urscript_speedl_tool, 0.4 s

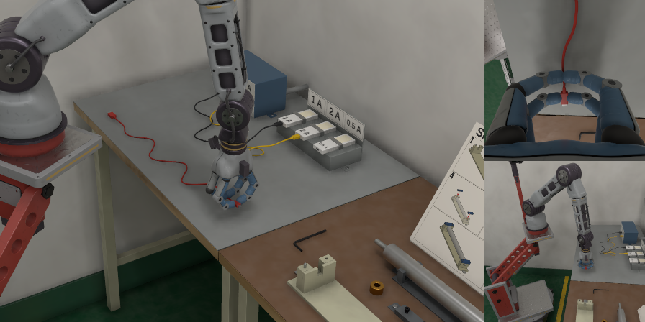R -3 1065 1554, -2 100 3, 80 0 59, 0, tips 19 -6 131, 18 5 131, -18 11 130, -18 -12 130. Base. Camera 1096, 1 52 85, 100 -2 0

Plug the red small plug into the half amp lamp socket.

speedl(in_tool([0.025, 0.092, -0.061, 0.02, 0.03, -0.52]), a=5)
rq_move(255)
set_thumb([0.000, 0.000, 0.000])
set_index([0.000, 0.000, 0.000])
set_middle([0.000, 0.000, 0.000])
set_ring([0.000, 0.000, 0.000])
set_base([0.000, 0.000, 0.000])
